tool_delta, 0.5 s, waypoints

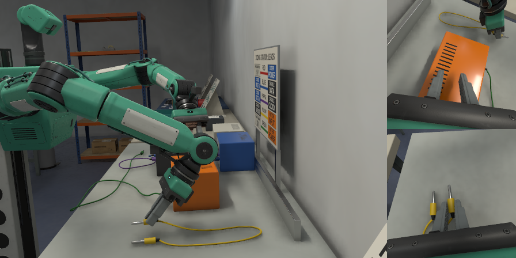R -117 367 825, -62 77 -14, -22 0 98, 13. L -5 253 1090, 16 76 -63, -97 -1 -25, 30. Base. Camera 1210, -1 18 98, 100 4 0

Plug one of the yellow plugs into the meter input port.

R526538471545500445487 L500500500 B500500500
